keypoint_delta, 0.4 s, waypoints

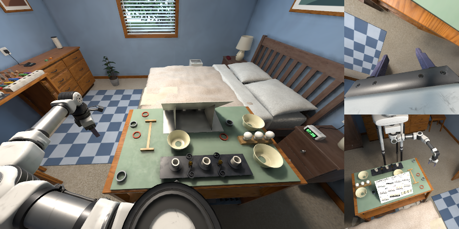R -442 530 403, 0 100 0, 65 0 -76, 73. Base. Head 0 45. Camera 658, 0 71 71, 100 0 0

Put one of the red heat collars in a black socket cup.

R620501618499500501499500501 B500500500
